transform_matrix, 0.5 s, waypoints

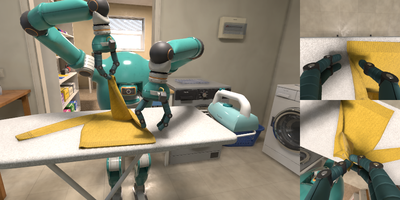R 438 -103 1075, -9 11 -99, 42 -90 -14, 0, tips 0 -5 146, 12 7 147, -12 7 147. L 604 33 928, -1 -10 -100, -6 -99 10, 39, tips 0 28 145, 12 -27 146, -12 -28 146. Camera 1115 -94 1165, -94 22 -28, 22 98 2
right matrix: 0.903 0.420 -0.087 0.438 0.428 -0.897 0.109 -0.103 -0.032 -0.135 -0.990 1.075; gripper: 0.000; thumb: 0.000 -0.005 0.146; index: 0.012 0.007 0.147; middle: -0.012 0.007 0.147
left matrix: 0.998 -0.057 -0.005 0.604 -0.057 -0.994 -0.097 0.033 0.000 0.097 -0.995 0.928; gripper: 0.039; thumb: 0.000 0.028 0.145; index: 0.012 -0.027 0.146; middle: -0.012 -0.028 0.146

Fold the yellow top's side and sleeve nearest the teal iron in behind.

right matrix: 0.903 0.420 -0.087 0.438 0.428 -0.897 0.109 -0.103 -0.032 -0.136 -0.990 1.075; thumb: 0.000 0.024 0.127; index: 0.012 -0.016 0.134; middle: -0.012 -0.016 0.135
left matrix: 0.998 -0.056 -0.005 0.604 -0.056 -0.996 -0.063 0.028 -0.002 0.064 -0.998 0.910; thumb: 0.000 0.029 0.145; index: 0.012 -0.028 0.147
